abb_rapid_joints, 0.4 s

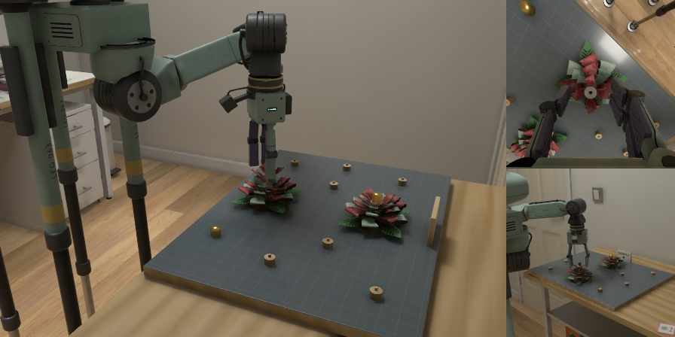R joints -69 101 69 134 -112 -97 -108, 542 -1 103, 0 0 -100, -63 77 0, 59. Torso joints 615. Base. Camera 874 -784 449, -38 84 -39, 91 41 0
MoveAbsJ [-69.3,100.7,69.2,134.3,-112.4,-97.0,-107.7], vmax, fine, tool0;
g_MoveTo 58.6;
Set_torso [614.7];
Set_base [0.0,0.0,0.0];

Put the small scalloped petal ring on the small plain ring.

MoveAbsJ [-69.4,100.0,70.6,134.9,-111.0,-96.4,-107.8], vmax, fine, tool0;
g_MoveTo 56.6;
Set_base [-0.1,-0.1,0.0];
